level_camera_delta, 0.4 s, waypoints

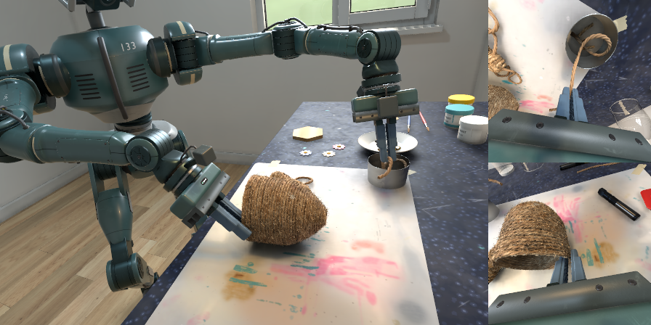R -40 332 407, 67 70 -22, -32 1 -95, 8. L 251 287 533, 4 94 -33, 98 -10 -17, 4. Camera 388, -6 45 89, 99 12 0

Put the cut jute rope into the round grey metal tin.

R500500500500500500501 L515520535508413529499
